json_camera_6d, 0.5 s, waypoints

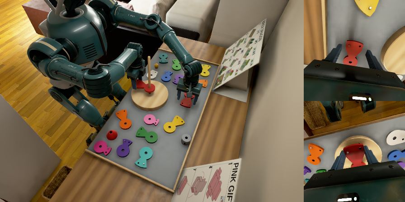R -76 -95 1028, 0 63 77, 41 -71 58, 55. L 179 -7 1001, 1 63 78, -92 -31 26, 74. Base. Camera 1564, -1 -63 -78
{"right": {"position": [-0.076, -0.095, 1.028], "rotation": [-0.911, -0.316, 0.264, 0.412, -0.706, 0.576], "gripper": 0.055}, "left": {"position": [0.179, -0.007, 1.001], "rotation": [-0.399, 0.716, -0.573, -0.917, -0.306, 0.257], "gripper": 0.074}, "base": [0.000, 0.000, 0.000]}

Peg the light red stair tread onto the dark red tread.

{"right": {"position": [-0.076, -0.072, 1.056], "rotation": [-0.911, -0.316, 0.265, 0.412, -0.707, 0.575], "gripper": 0.045}, "left": {"position": [0.179, 0.010, 1.023], "rotation": [-0.400, 0.716, -0.572, -0.917, -0.306, 0.257], "gripper": 0.074}, "base": [0.000, 0.000, 0.000]}
